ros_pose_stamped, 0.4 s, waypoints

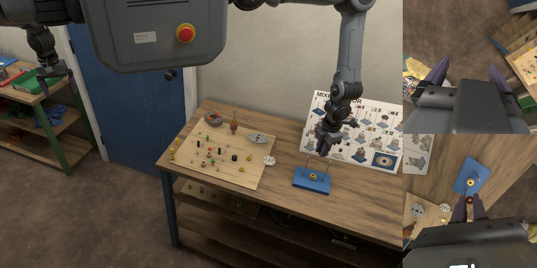R -57 -583 187, 0 0 -100, -100 -10 0, 19. L 317 388 384, 0 0 -100, 0 -100 0, 94. Base. Camera -754 51 995, 74 -16 -66, -22 -98 -1
right_pose: {position: {x: -0.0573, y: -0.5834, z: 0.1869}, orientation: {x: -0.742, y: 0.671, z: 0.000, w: 0.003}}
right_gripper: {position: 0.0187}
left_pose: {position: {x: 0.3174, y: 0.3881, z: 0.3845}, orientation: {x: 1.000, y: 0.000, z: 0.000, w: 0.000}}
left_gripper: {position: 0.0940}
base: {forward: 0.0000, left: 0.0000, turn_left: 0.000}

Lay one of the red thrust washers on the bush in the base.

right_pose: {position: {x: -0.0587, y: -0.5846, z: 0.1078}, orientation: {x: -0.744, y: 0.668, z: 0.000, w: 0.002}}
right_gripper: {position: 0.0136}
left_pose: {position: {x: 0.3179, y: 0.3883, z: 0.3847}, orientation: {x: 1.000, y: 0.000, z: 0.000, w: 0.000}}
